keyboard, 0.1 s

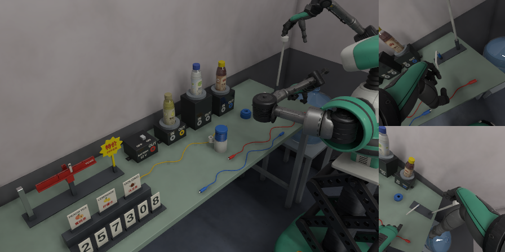R 496 588 1540, 0 100 0, -69 0 73, 96, tips 15 -12 123, 21 106 124, 4 106 125, -13 107 122, -28 104 102. L 534 879 1426, 19 97 15, 65 -1 -76, 15, tips 17 -26 107, 17 -68 107, 6 -43 75, -10 -40 66, -21 -39 59. Base. Camera 1012, -1 58 81, 100 1 0

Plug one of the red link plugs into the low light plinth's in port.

L> d12 f14 w12 i1
